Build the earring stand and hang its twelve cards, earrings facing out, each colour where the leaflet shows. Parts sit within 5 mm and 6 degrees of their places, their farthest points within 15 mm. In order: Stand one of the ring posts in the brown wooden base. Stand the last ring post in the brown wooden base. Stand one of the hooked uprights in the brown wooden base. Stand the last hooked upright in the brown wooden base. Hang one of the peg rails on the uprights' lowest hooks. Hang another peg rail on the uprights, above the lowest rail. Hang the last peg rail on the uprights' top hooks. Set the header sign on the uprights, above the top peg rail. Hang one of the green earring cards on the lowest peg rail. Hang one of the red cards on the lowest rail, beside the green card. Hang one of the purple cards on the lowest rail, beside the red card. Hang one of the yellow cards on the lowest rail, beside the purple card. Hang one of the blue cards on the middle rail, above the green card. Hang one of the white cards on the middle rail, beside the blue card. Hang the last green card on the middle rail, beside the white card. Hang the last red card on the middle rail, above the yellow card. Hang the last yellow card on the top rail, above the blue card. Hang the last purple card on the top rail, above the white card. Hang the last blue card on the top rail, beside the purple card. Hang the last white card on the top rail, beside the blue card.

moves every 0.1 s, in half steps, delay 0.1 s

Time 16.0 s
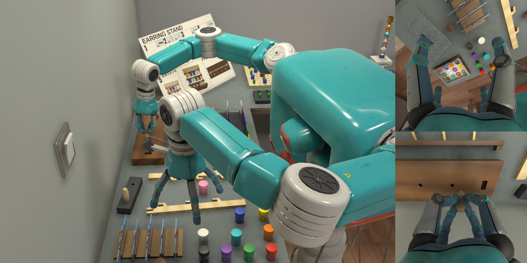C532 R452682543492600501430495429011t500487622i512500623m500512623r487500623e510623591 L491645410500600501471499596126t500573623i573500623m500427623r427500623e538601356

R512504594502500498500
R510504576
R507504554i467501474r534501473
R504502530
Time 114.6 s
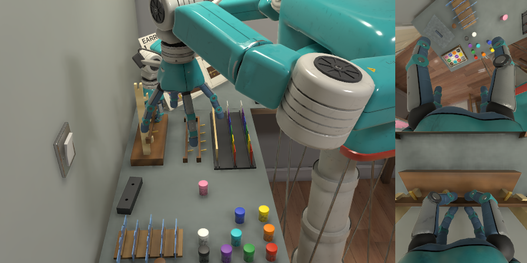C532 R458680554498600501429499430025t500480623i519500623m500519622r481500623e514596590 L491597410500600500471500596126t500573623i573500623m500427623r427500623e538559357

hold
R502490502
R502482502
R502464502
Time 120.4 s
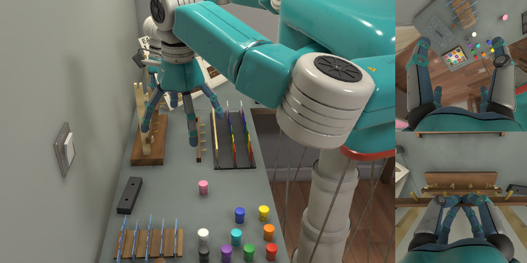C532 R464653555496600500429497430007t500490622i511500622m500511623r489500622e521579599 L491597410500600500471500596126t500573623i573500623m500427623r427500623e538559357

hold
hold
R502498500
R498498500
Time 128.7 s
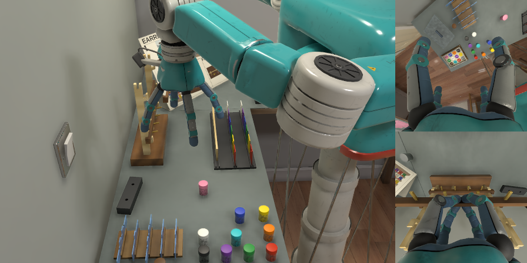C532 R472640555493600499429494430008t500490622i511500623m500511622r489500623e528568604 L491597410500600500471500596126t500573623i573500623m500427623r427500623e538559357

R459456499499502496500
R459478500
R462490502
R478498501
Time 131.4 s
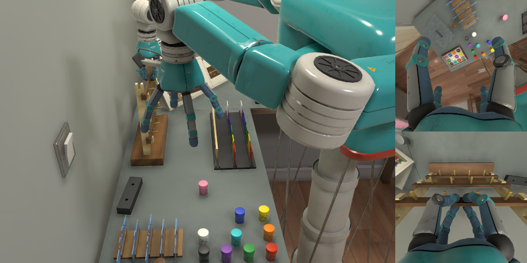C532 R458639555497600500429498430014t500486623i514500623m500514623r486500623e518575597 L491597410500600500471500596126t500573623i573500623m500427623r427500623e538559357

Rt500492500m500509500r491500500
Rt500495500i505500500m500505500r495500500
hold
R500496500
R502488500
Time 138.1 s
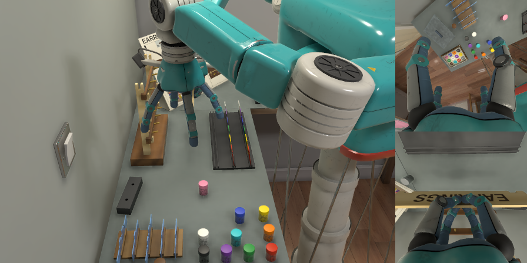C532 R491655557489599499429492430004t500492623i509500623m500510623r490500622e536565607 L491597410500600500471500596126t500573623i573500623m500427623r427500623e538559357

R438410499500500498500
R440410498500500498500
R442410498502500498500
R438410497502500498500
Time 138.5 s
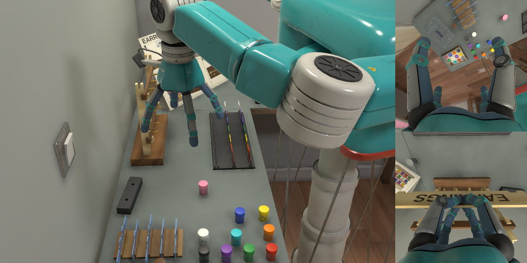C532 R477637557491600499429493430004t500492623i509500623m500510623r490500622e533562605 L491597410500600500471500596126t500573623i573500623m500427623r427500623e538559357

R434414496500500498500
R426430497499500496500e447518472
R422448496e439520464
R431472494502502498500e445522465
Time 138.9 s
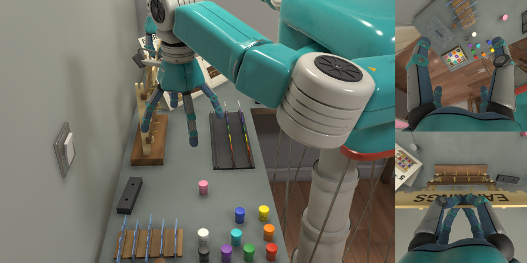C532 R463619556494600499429495430004t500492623i509500623m500510623r490500622e524565601 L491597410500600500471499596126t500573623i573500623m500427623r427500623e538559357

R450492494502502498500e459518470
R475500497
R494498501
hold
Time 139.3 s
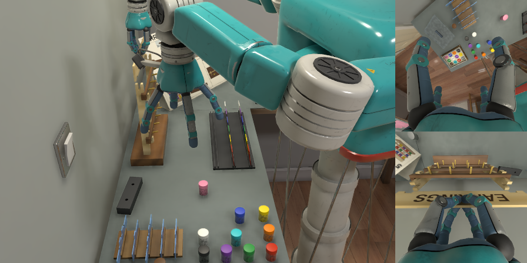C532 R452617555496600499428497430004t500492623i509500623m500510623r490500622e515568594 L491598410500600500471500596126t500573623i573500623m500427623r427500623e538559357

hold
R508508498
R512516498
R512520499
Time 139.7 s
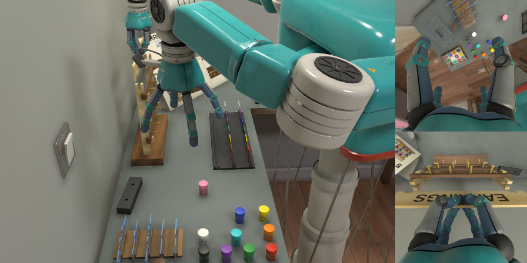C532 R452617555496600499428496430004t500492623i509500623m500510623r490500622e515568595 L491597410500600500471499596126t500573623i573500623m500427623r427500623e538559357

R508518498t500523483i467500471m500467473
R504516499
R502516500
R502518500
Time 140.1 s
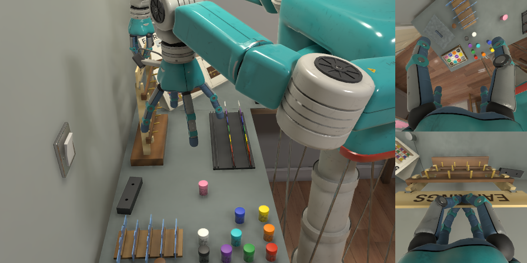C532 R453622555496600499428496430004t500492623i509500623m500510623r490500622e516569595 L491597410500600500471500596126t500573623i573500623m500427623r427500623e538559357

R502518500
R500518500
R498518500
hold
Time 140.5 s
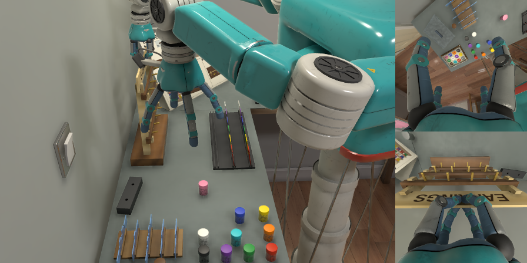C532 R453626555496600499428496430004t500492623i509500623m500510623r490500622e516571595 L491597410500600500471500596126t500573623i573500623m500427623r427500623e538559357

hold
R502498502
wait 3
Rt500512493i481500487m500481489r518500489
Rt500499500i499500500m500499500r501500500
Rt500498500i502500500m500501500r499500500
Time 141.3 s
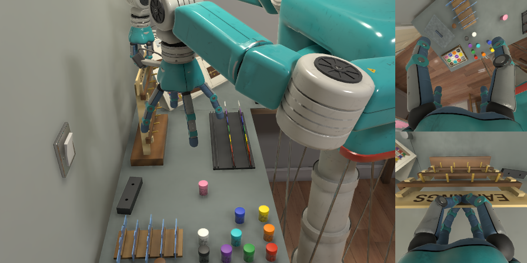C532 R453628555496600499428496430006t500491623i510500623m500510623r490500623e516572595 L491597410500600500471499596126t500573623i573500623m500427623r427500623e538559357

Rt500498500i503500500m500502500r498500500
R500498500t500497499i503500499m500503499r497500499
Rt500492499i508500499m500508499r492500499
Rt500488499i511500499m500511499r488500499
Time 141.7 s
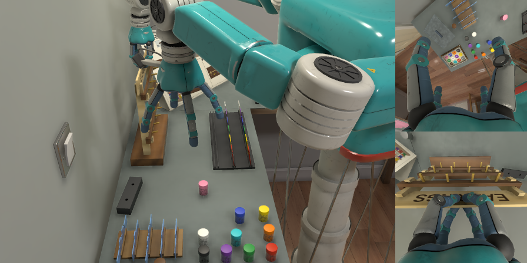C532 R453628555496600499428496430012t500487623i513500623m500513623r487500623e516572595 L491597410500600500471500596126t500573623i573500623m500427623r427500623e538559357

Rt500490500i510500500r491500500
Rt500496501i505500501m500505501r495500501
Rr499500501
R502492502
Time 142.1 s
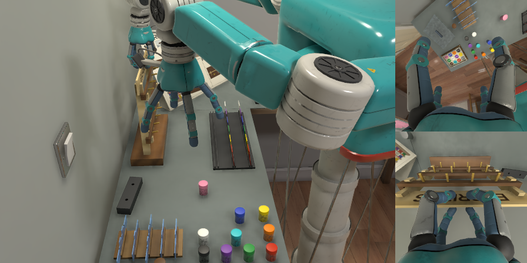C532 R453628555496600499428496430031t500477623i522500623m500522623r478500623e516572595 L491597410500600500471500596126t500573623i573500623m500427623r427500623e538559357

R504482501
R504464501
R504440501
R504430501
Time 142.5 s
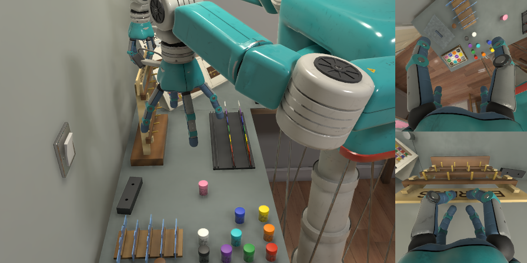C532 R453623555496600499428496430030t500478623i522500623m500522624r478500623e516571595 L491597410500600500471500596126t500573623i573500623m500427623r427500623e538559357

R502438500
R502460500
R502480502
hold
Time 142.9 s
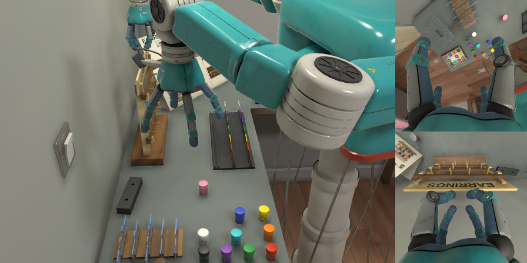C532 R453612555496600499428496430030t500478623i522500623m500522624r478500623e516567595 L491597410500600500471499596126t500573623i573500623m500427623r427500623e538559357

hold
hold
B496500496
B484500486
B468501470
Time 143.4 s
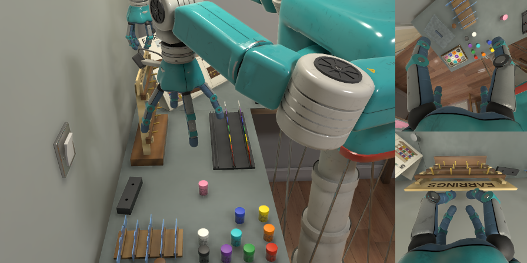C532 R454612555496600499428497431030t500478623i522500623m500522624r478500623e517567595 L491598410500600501471499596126t500573623i573500623m500427623r427500623e538559358

R516492507 L514492507 B456501457
B450500452
B450499449
B457498449
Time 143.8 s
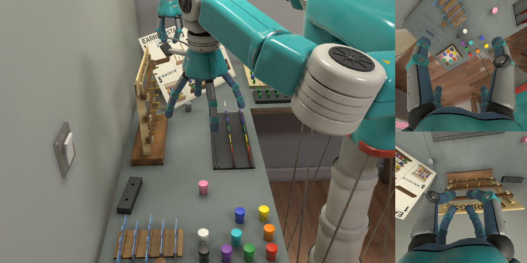C532 R480611571495600499422496437030t500478623i522500623m500522624r478500623e545566604 L504597423500600500480500598126t500573623i573500623m500427623r427500623e546559366

B469498456
hold
hold
R490502500
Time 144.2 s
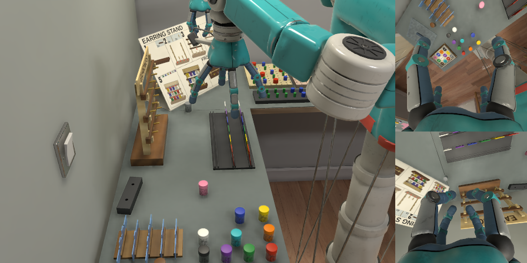C532 R503611584495600500417496444030t500478623i522500623m500522624r478500623e570566612 L513597434499600500489499599126t500573623i573500623m500427623r427500623e549559374

R495500497 L497498497
hold
hold
L500498502
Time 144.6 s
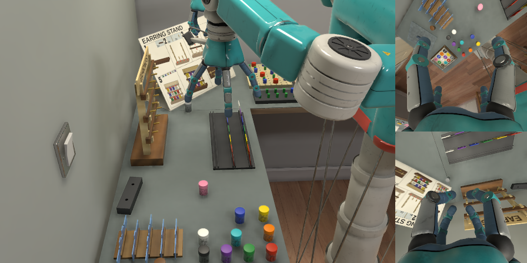C532 R503612585496600500416496445030t500478623i522500623m500522624r478500623e572567612 L512597435500600501490499600126t500573623i573500623m500427623r427500623e548559375

hold
hold
R504496499
R508498498 B500500500
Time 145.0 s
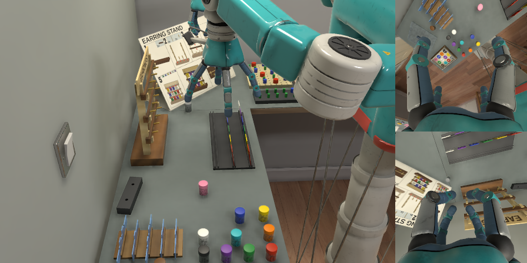C532 R502612585496600500416496445030t500478623i522500623m500522624r478500623e572567612 L511597435500600501490500600126t500573623i573500623m500427623r427500623e548559375

R512512491500504502500
R522528479498510502500
R538546465497516503500
R550558457497520505500
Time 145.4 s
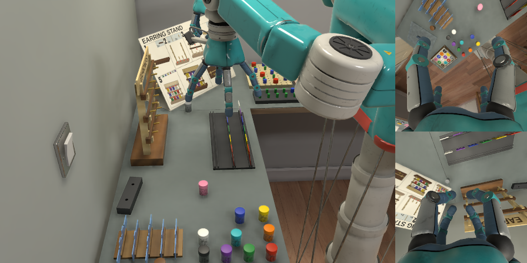C532 R505615583495600500415495448030t500478623i522500623m500522624r478500623e573567613 L511597435500600501490500600126t500573623i573500623m500427623r427500623e548559375

R555566451497524505500
R554568448497524505500
R554570448497524505500
R557570449497524507500
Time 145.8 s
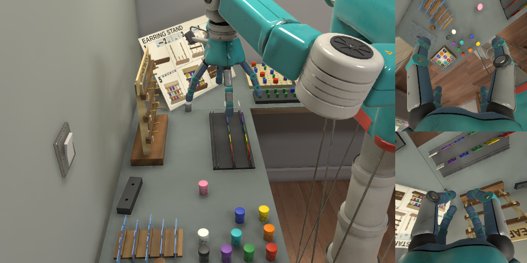C532 R515629573491600499407491463030t500478623i522500623m500522624r478500623e578569616 L511597435500600500490500600126t500573623i573500623m500427623r427500623e548559375

R557570449497524507500
R557568449495524505500
R555570450495524505500
R554568448497524505500
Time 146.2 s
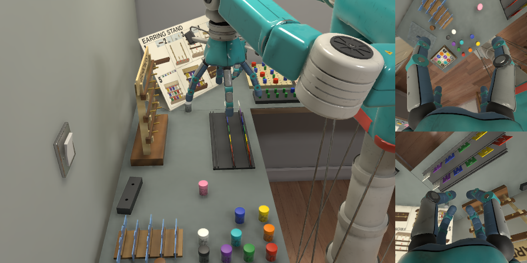C532 R527645562486599500403486480030t500478623i522500623m500522624r478500623e579576616 L511597435500600500490500600126t500573623i573500623m500427623r427500623e548559375

R554570448497524505500
R553568452497524507500
R546570457497520507500
R538572465499516504500
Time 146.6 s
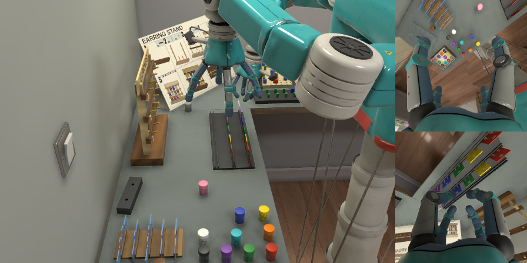C532 R538660551482598500402482498030t500478623i522500623m500522624r478500623e578590614 L511597435500600501490499600126t500573623i573500623m500427623r427500623e548559375

R525572474498512502500e500564480
R515568485500508502500
R509558492
R505544497500502500500
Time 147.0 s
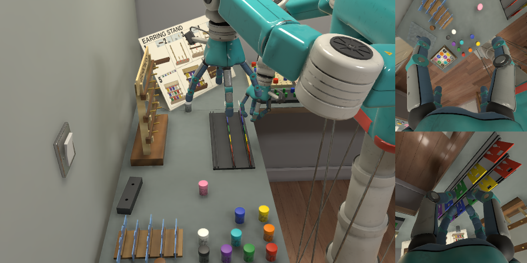C532 R544676545479598502402479507030t500478623i522500623m500522624r478500623e578604610 L511597435500600500490500600126t500573623i573500623m500427623r427500623e548559375

R502522500
hold
hold
hold
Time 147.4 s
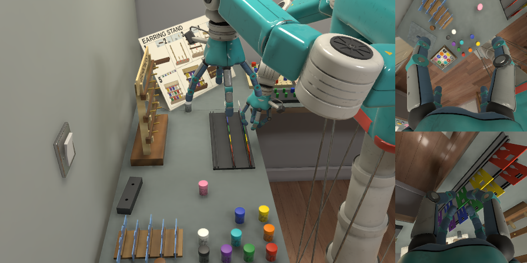C532 R544682544479598502403479508030t500478623i522500623m500522624r478500623e579608608 L511597435500600501490499600126t500573623i573500623m500427623r427500623e548559375

Rt500485500i494500501m500506500r492500500
Rt500478502i493500500
Rt500478502i493500500
Rt500477500i491500498
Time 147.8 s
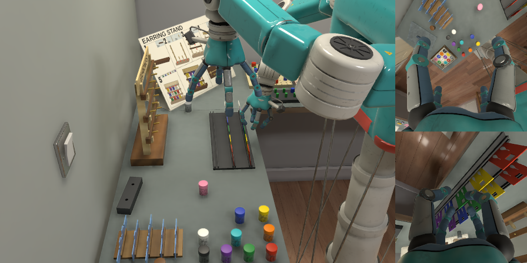C532 R544682544479598502403479508050t500463625i518500624m500526624r472500623e579608608 L511597435500600500490499600126t500573623i573500623m500427623r427500623e548559375

Rt500483498i490500497
Rt500488498i490500497
Ri490500496
Ri492500497
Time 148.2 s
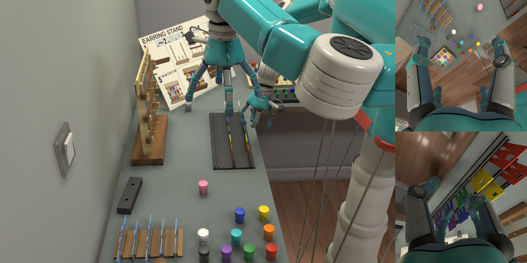C532 R544682545479598502403479508071t500443624i508500621m500528624r470500623e579608608 L511597435500600500490500600126t500573623i573500623m500427623r427500623e548559375

hold
hold
R494506501499500494500
R488514501499500488500
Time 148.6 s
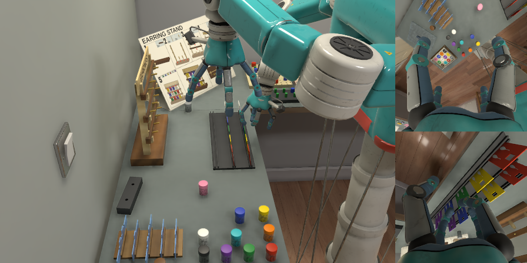C532 R544682545480598502402480508072t500442623i501500619m500528624r470500623e579608609 L511597435500600500490499600126t500573623i573500623m500427623r427500623e548559375

R484518499499500486500
R483520497499500486500
R487522499499500488500
R494520499
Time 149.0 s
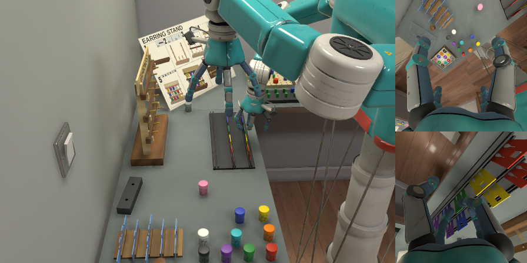C532 R541687544490600501401490508072t500442623i501500619m500528624r470500623e575609606 L511597435500600501490499600126t500573623i573500623m500427623r427500623e548559375

R498512500
R502504502501500504500
R502500500501500506500
R504500499499500506500
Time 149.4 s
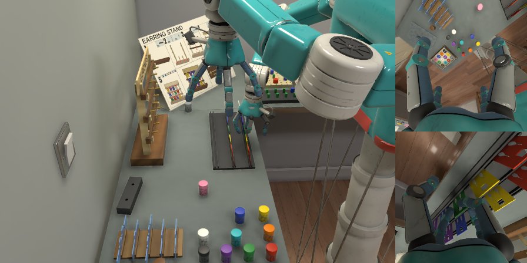C532 R540690545490600502401490508072t500442623i501500619m500528624r470500623e575611605 L511597435500600500490500600126t500573623i573500623m500427623r427500623e548559375

hold
R502498502500500502500
hold
hold
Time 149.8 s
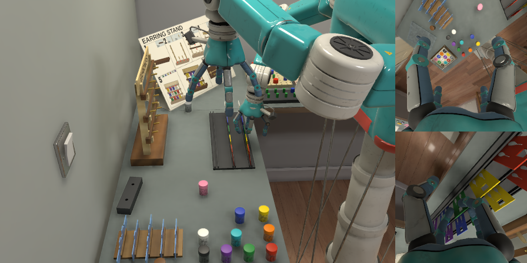C532 R540690545488599502401488508072t500442623i501500619m500528624r470500623e576611605 L511597435500600500490500600126t500573623i573500623m500427623r427500623e548559375

Rm500492500
Rm500494501
Rm500494501
Rm500494501
Rm500492500
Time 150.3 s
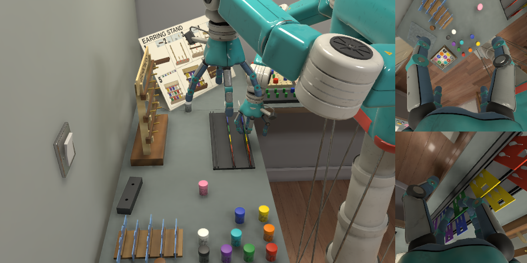C532 R540690545488599502401488508066t500442623i501500619m500522625r470500623e576611605 L511597435500600500490500600126t500573623i573500623m500427623r427500623e548559375

Rm500491499
Rm500492498
hold
hold
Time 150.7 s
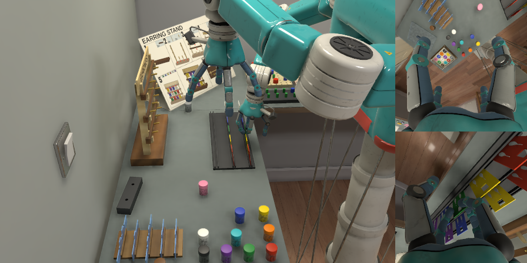C532 R540690545488599502401488508058t500442623i501500619m500515624r470500623e576611605 L511597435500600500490500600126t500573623i573500623m500427623r427500623e548559375

Rm500497499
Rm500496499
Ri499500500m500495498
Rm500494498
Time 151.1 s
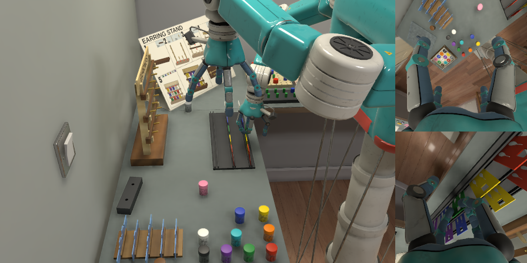C532 R540690545488599502401488508056t500442623i501500619m500512624r470500623e576611605 L511597435500600500490500600126t500573623i573500623m500427623r427500623e548559375

hold
hold
R502478500m500495497
R502456500i500500499
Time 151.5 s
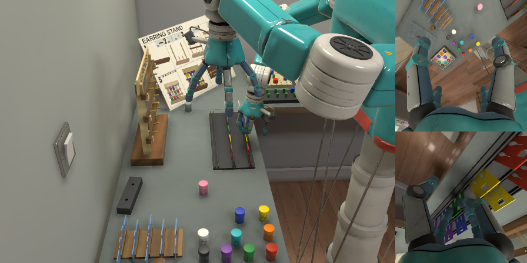C532 R540690545488599502401488508055t500442623i500500619m500512624r470500623e576611605 L511597435500600500490500600126t500573623i573500623m500427623r427500623e548559375

R500432500
R498418498500500502500
R476418495500500508500
R450434488499500516500e474472495
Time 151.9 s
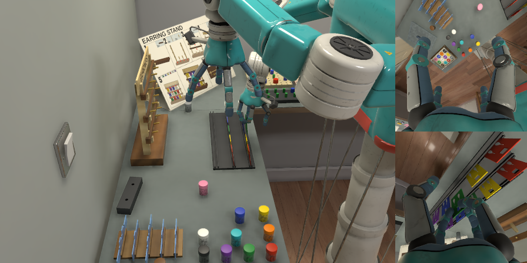C532 R540677544487599502401487508055t500442623i500500618m500511623r470500623e574605608 L511597435500600500490500600126t500573623i573500623m500427623r427500623e548559375

R426466479501500522500e468494482
R409496474500502527500
R404510473500502529500
R405512475500500531500
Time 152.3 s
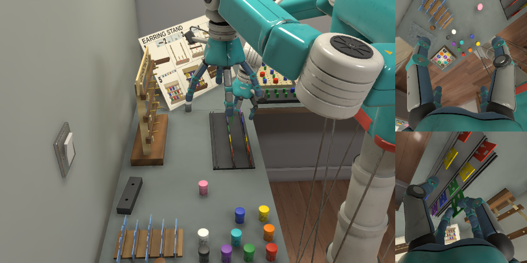C532 R525670540473596502404472509055t500442623i500500618m500511623r470500623e568604604 L511597435500600501490499600126t500573623i573500623m500427623r427500623e548559375

R405512475500500531500
R405512475498500531500
R404512473498500531500e473526459
R405514475500502529500e472524455
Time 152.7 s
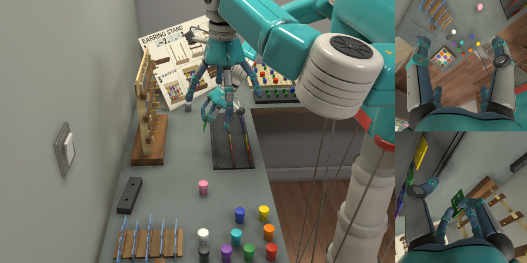C532 R503673535452588502413452509055t500442623i500500618m500511623r470500623e563611596 L511597435500600500490500600126t500573623i573500623m500427623r427500623e548559375

R410512478501502524500e474524454
R415512483500500520500e476520456
R422512490499500515500e475510460
R429510495500500508500
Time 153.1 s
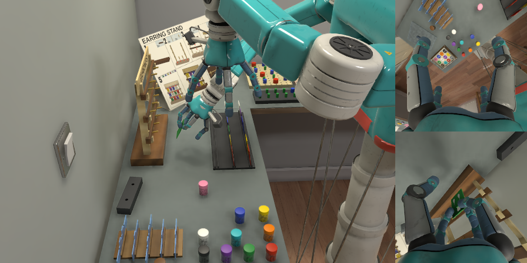C532 R483676531437578503422438509055t500442623i500500618m500511623r470500623e557615586 L511597435500600501490499600126t500573623i573500623m500427623r427500623e548559375

R442508498
R457504501500500502500
R478500501
hold
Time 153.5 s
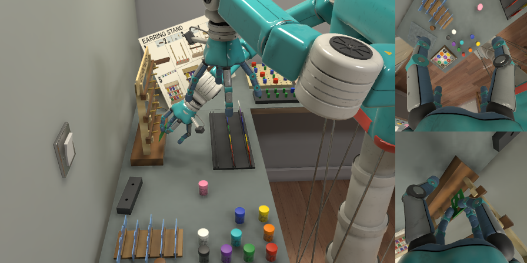C532 R469679530435576503425435509055t500442623i500500618m500511623r470500623e552616578 L511597435500600501490499600126t500573623i573500623m500427623r427500623e548559375

hold
hold
hold
R495502503498500498500
R489508506495498497500
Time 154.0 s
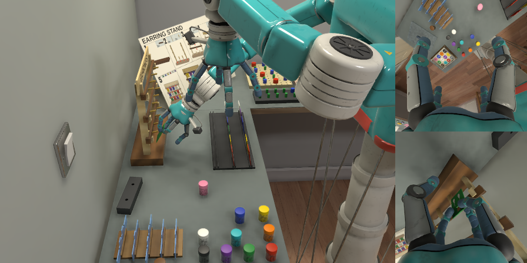C532 R469679530434576502425435509055t500442623i500500618m500511623r470500623e552616578 L511597435500600500490500600126t500573623i573500623m500427623r427500623e548559375

R486506503495498497500
R484504501
R484500501498500500500
R486500501
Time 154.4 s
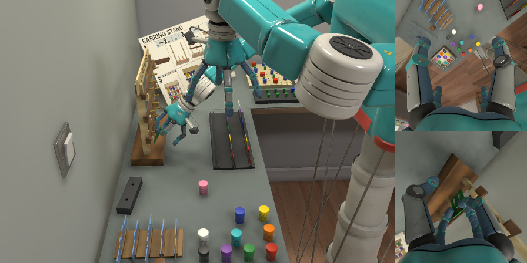C532 R466681531436577500424436511055t500442623i500500618m500511623r470500623e551616577 L511597435500600500490500600126t500573623i573500623m500427623r427500623e548559375

hold
hold
R502496500
hold
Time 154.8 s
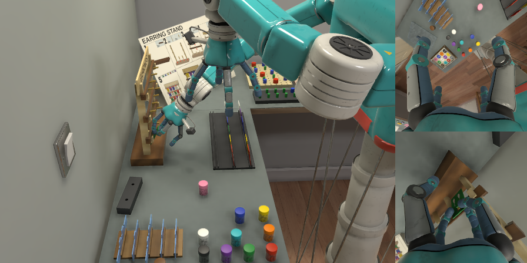C532 R464681531436577499424436511055t500442623i500500618m500511623r470500623e550616575 L511597435500600501490499600126t500573623i573500623m500427623r427500623e548559375

Ri500500501m500506500
Ri501500502
Rm500506500
Rm500506499
Ri500500499m500507499
